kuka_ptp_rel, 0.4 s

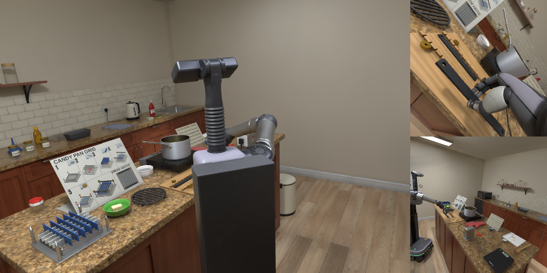R joints 114 37 45 75 -41 -34 -31, 619 -141 96, 0 1 -100, 73 68 0, 13, tips 12 26 105, 20 51 105, 5 52 106, -8 34 49. Torso joints 826. Base. Camera -841 248 657, 94 -22 -26, -25 -97 -8

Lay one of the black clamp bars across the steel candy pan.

PTP_REL {A1 3.37, A2 -0.20, A3 -0.02, A4 -0.37, A5 0.86, A6 -3.24, A7 0.75}
GRIP(0.4)
SET_ring({ring_x 0.0, ring_y 0.9, ring_z -0.7})
